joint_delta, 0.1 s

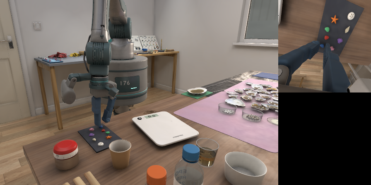R joints 22 49 107 -9 22 148, 517 -212 33, 1 -7 -100, 31 -95 6, 16. Torso joints 206. Base. Camera 1151 -275 346, -90 31 -31, 33 94 0

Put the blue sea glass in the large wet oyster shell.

R502505500498494501500 B500500500
